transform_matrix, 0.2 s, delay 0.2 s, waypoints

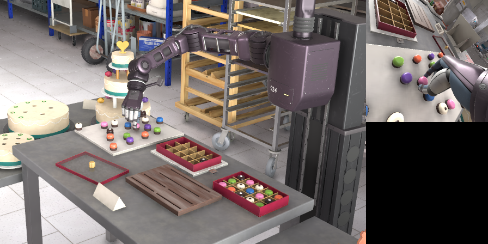R 470 -333 36, 0 0 -100, 67 75 0, 11, tips 13 21 104, 13 53 106, 6 37 60, -8 34 53, -18 34 48. Base. Camera 1372 1408 828, -49 -79 -37, -85 52 3
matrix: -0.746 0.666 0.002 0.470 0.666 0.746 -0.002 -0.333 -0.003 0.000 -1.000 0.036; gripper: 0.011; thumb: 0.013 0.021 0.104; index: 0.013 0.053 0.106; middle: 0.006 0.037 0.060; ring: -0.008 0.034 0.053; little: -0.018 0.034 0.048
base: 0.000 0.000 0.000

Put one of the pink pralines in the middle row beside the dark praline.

matrix: -0.743 0.669 0.003 0.470 0.669 0.743 -0.005 -0.333 -0.006 -0.002 -1.000 0.045; gripper: 0.000; thumb: 0.013 0.024 0.104; index: 0.014 0.050 0.104; middle: 0.005 0.037 0.060; little: -0.018 0.034 0.047
